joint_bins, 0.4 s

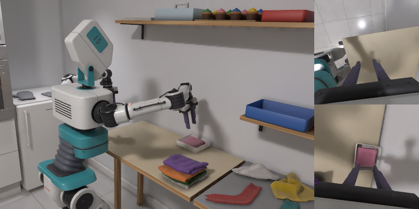R joints 111 43 -109 78 -85 73 -55, 623 -297 944, 32 0 -95, 95 -2 32, 50. L joints 94 57 -74 122 106 -96 -23, 364 187 958, 0 -17 -98, 100 -2 0, 48. Torso joints 289. Base. Camera -655 -1190 1514, 70 65 -28, 69 -72 4

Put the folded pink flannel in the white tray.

130 131 128 133 128 131 130 100 128 128 128 128 128 128 128 96 128 128 128 128
